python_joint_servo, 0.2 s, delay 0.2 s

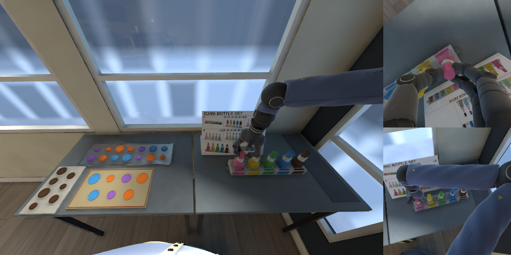R joints 112 39 -119 125 -66 5 106, 618 -163 947, 1 5 -100, 38 92 5, 14, tips 0 -18 174, 15 19 177, -15 17 176. Torso joints 696. Base. Camera 138 13 1519, 73 17 -66, 23 -97 0
arm.servo_j([1.957, 0.681, -2.069, 2.188, -1.152, 0.096, 1.843])
arm.gripper.move(0.014)
arm.move_thumb(0.000, -0.018, 0.174)
arm.move_index(0.015, 0.019, 0.177)
arm.move_middle(-0.015, 0.017, 0.176)
torso.move(0.696)
base.move(0.000, 0.000, 0.000)

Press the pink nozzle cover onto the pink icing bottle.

arm.servo_j([1.965, 0.681, -2.064, 2.193, -1.160, 0.103, 1.849])
arm.gripper.move(0.000)
arm.move_thumb(0.000, 0.015, 0.157)
arm.move_index(0.015, -0.008, 0.165)
arm.move_middle(-0.015, -0.010, 0.164)
base.move(0.000, 0.000, -0.001)
